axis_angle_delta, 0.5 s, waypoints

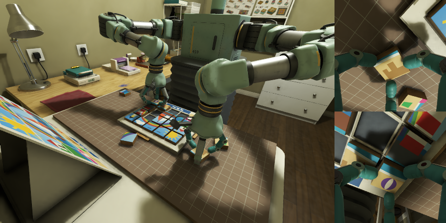R 376 -73 40, 1 -1 -100, 7 -100 1, 45, tips 0 -29 135, 28 14 133, -28 14 133. L 509 239 28, 1 1 -100, -23 -97 -1, 45, tips 0 29 133, 28 -14 134, -28 -14 134. Base. Camera 845 359 377, -68 -52 -52, -63 78 4

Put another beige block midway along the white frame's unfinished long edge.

right position: 0.0 0.0 1.3; rotation: -1.00 0.05 0.02 0.1; gripper: 5.7; thumb: 0.0 -0.7 0.3; index: 0.7 0.4 0.7; middle: -0.7 0.4 0.7
left position: 0.0 0.0 0.0; gripper: 4.6; thumb: 0.0 0.2 0.0; index: -0.1 -0.1 -0.1; middle: 0.1 -0.1 -0.1
base: 0.0 0.0 0.0
